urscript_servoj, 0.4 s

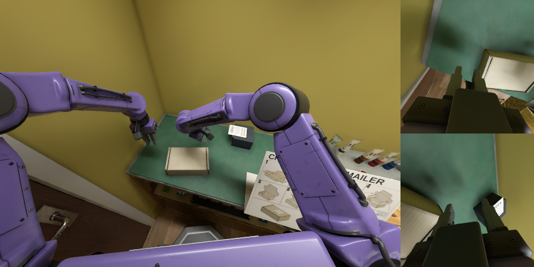R joints 119 -9 36 80 -50 -77 39, 574 -79 965, 32 -45 -83, 73 -45 52, 57. L joints 139 7 13 94 2 -58 25, 527 192 1006, -5 -6 -100, -8 -99 7, 24. Torso joints 806. Base. Head -5 50. Camera 126 -6 1517, 64 -6 -77, -9 -100 0
servoj([2.0844, -0.1551, 0.6208, 1.3944, -0.8777, -1.3369, 0.6731]) # right
rq_move(99) # right
servoj([2.4225, 0.1257, 0.2204, 1.6439, 0.0395, -1.0057, 0.4316]) # left
rq_move(190) # left
set_torso([0.806])
set_base([0.000, 0.000, 0.0000])
set_head([-0.0872, 0.8735])

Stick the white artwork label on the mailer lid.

servoj([1.8507, -0.3155, 0.4299, 1.0973, -0.9186, -1.7656, 1.3012]) # right
rq_move(140) # right
servoj([2.5313, 0.1337, 0.1565, 1.7608, -0.0273, -0.9408, 0.4140]) # left
rq_move(214) # left
set_base([0.000, 0.000, -0.0002])
